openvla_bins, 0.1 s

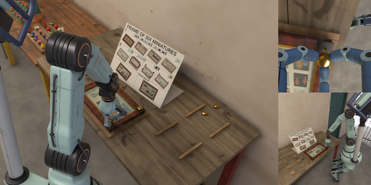R -131 131 1312, -1 72 69, -95 21 -23, 21, tips 0 -20 132, 16 9 132, -16 8 132. Base. Camera 1075, 1 -72 -69

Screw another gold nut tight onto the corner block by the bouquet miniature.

128 128 128 128 127 128 12 128 128 128 128 128 128 128 128 128 128 128 128
